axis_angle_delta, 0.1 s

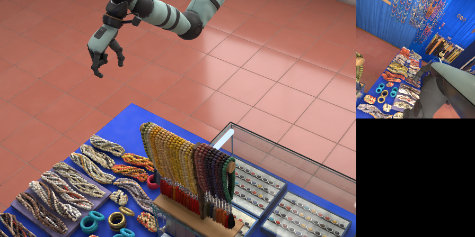R 674 -87 378, 5 9 -99, 98 -19 3, 43, tips 15 5 123, 24 83 120, 5 43 75, -11 40 66, -27 38 60. Base. Camera 1458 941 1360, -52 -50 -69, -62 78 -10

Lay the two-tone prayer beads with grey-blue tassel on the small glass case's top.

position: 1.3 2.8 -3.1; rotation: 0.48 -0.41 -0.77 8.4; gripper: 3.0; thumb: 0.0 1.0 -1.5; index: -0.1 -0.9 -1.0; middle: 0.0 0.1 0.0; ring: 0.0 0.0 -0.1; little: 0.0 -0.1 0.0
